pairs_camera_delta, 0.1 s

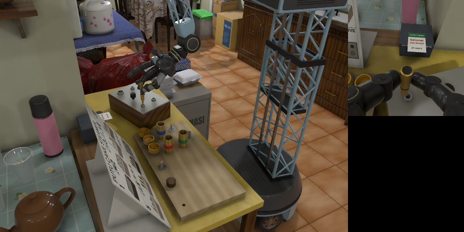R -134 -126 1282, -72 70 1, -46 -48 75, 10, tips 0 -18 176, 30 95 176, 0 15 178, -30 103 173. Camera 1595, -1 -83 -55

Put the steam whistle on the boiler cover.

position x=-3 y=-2 z=+10 rotation rx=+0.0 ry=+0.1 rz=+0.1 grip=-10 thumb thumb_x=+0 thumb_y=+9 thumb_z=-4 index index_x=+0 index_y=+0 index_z=+0 middle middle_x=+0 middle_y=-14 middle_z=-6 ring ring_x=+0 ring_y=+5 ring_z=-3
